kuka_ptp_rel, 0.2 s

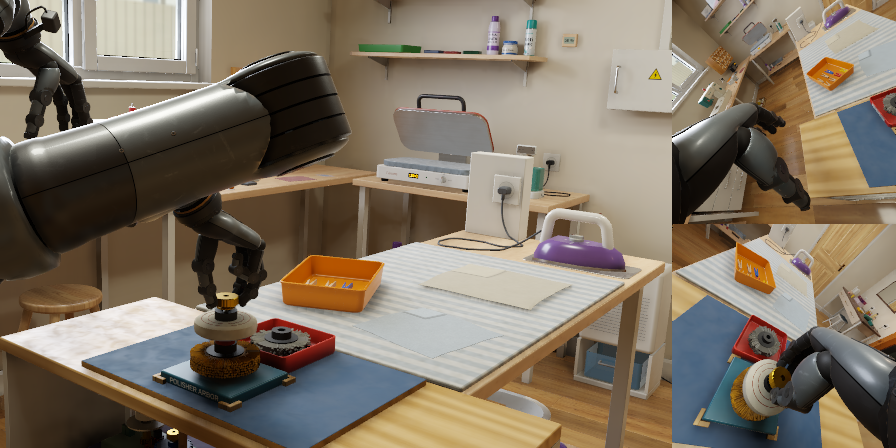R joints 103 79 -105 124 64 -73 104, 583 -228 980, -1 1 -100, 85 -52 -1, 28, tips 16 21 123, 25 67 125, 6 65 125, -14 42 56. L joints 90 51 -50 99 69 -98 62, 616 73 1193, 0 0 -100, -100 0 0, 96, tips 17 13 122, 29 -106 123, 6 -107 125, -18 -107 121. Torso joints 591. Camera -350 -669 1291, 94 29 -19, 30 -95 4

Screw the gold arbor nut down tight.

R: PTP_REL {A1 1.11, A2 -8.45, A3 1.11, A4 -6.58, A5 9.55, A6 -13.35, A7 19.28}
R: GRIP(12.9)
L: PTP_REL {A1 0.06, A2 -0.10, A3 -0.06, A4 -0.13, A5 -0.03, A6 0.00, A7 -0.02}
